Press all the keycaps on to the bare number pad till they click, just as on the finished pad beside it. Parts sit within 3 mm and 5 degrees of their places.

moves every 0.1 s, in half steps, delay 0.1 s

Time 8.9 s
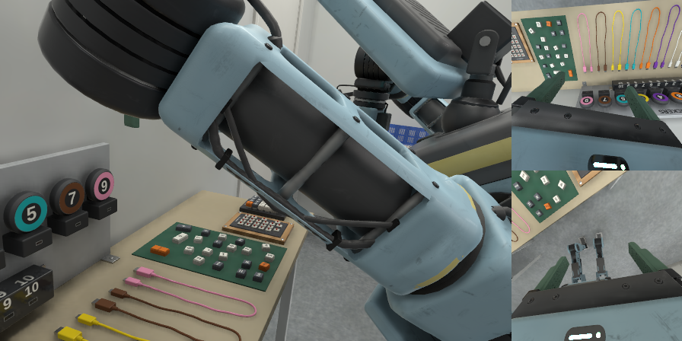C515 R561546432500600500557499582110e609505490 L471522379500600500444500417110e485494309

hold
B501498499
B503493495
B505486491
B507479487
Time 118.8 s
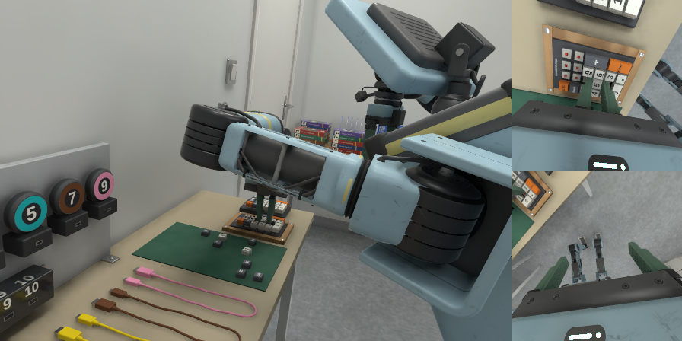C515 R585546472500600500569500573110e642505522 L516595463500600500595500470017e488528393

hold
L500502500500500500510
L500502500500500500507
hold
hold
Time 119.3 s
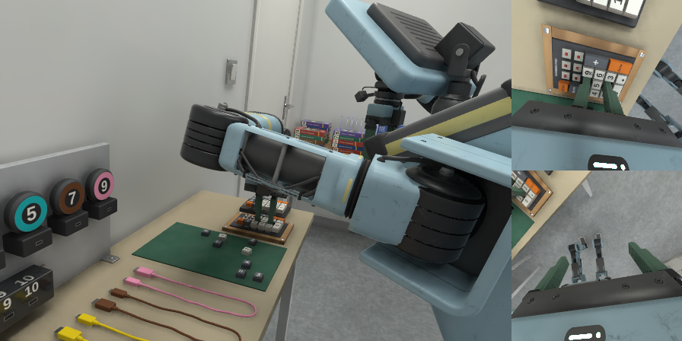C515 R585546472500600500569500573110e642505522 L516595463500600500595500470024e488528393

L500494500
L500486500
L500482500
hold
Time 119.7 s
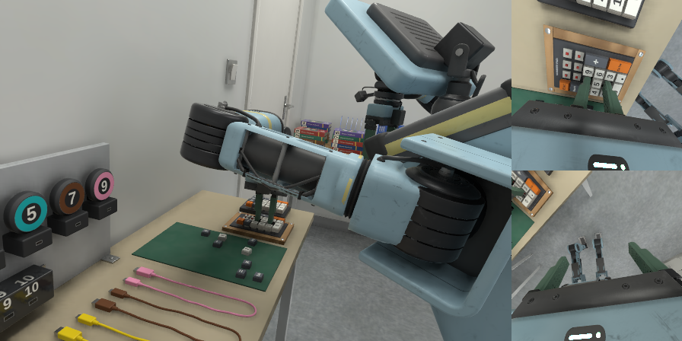C515 R585546472500600500569500573110e642505522 L516593463500600500595500470024e488528393

hold
hold
L500500500500500500476
hold
hold
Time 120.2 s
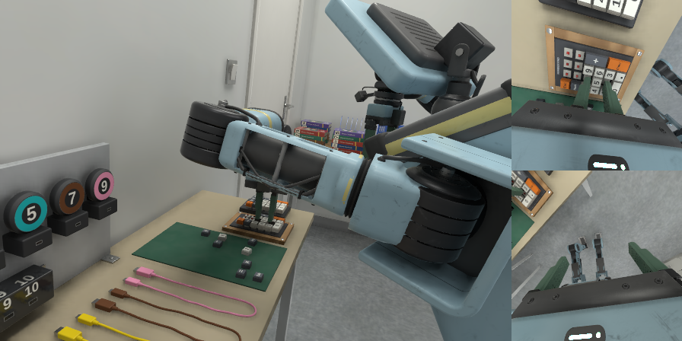C515 R585546472500600500569500573110e642505522 L516592463500600500595500470017e488527393

hold
L500506500
L500516500
L500524500
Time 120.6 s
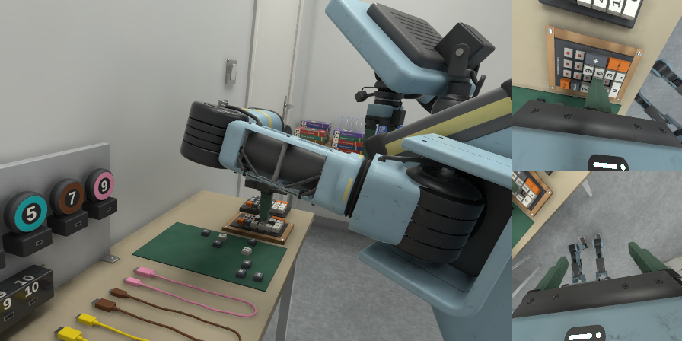C515 R585546472500600500569500573110e642505522 L516593463500600500595500470000e488527393

L500532500
L500536500
hold
hold
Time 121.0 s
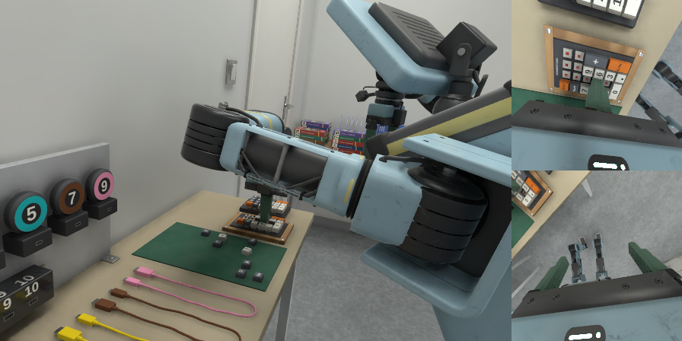C515 R585546471500600501569499573110e642505522 L516594463499600501595501470000e488528393

L500514500
L497494497498500499525
L493486477498502499500e490482478
L485482450500504500500
L473488412500508500500
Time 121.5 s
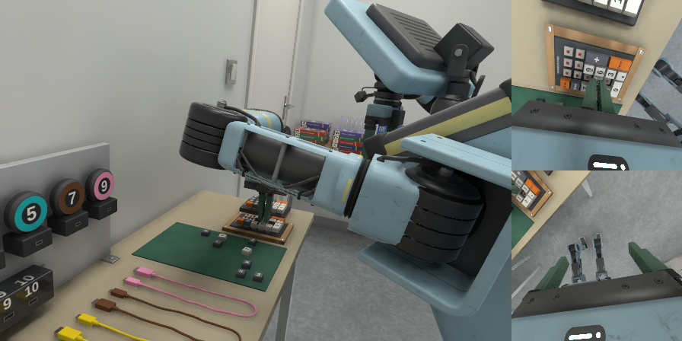C515 R585546472500600500569500573110e642505522 L516593462500600499595500469012e488526391

L462494387500512500500
L464506388500510500500
L471514406500508500500
L482518437500506500500
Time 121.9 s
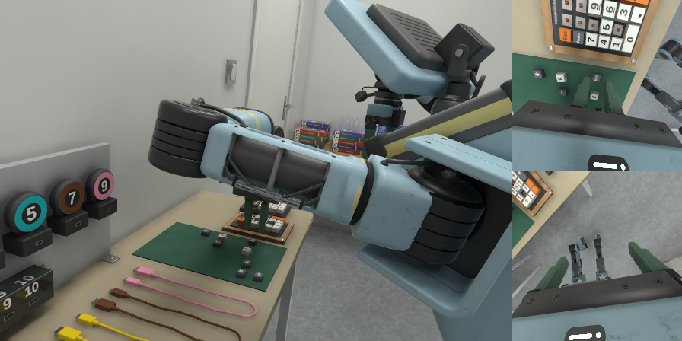C515 R585546472500600500569500573110e642505522 L509592440500600500593500463025e480526370

L489516465498504499500
L496510485498502499500e499498487
hold
hold
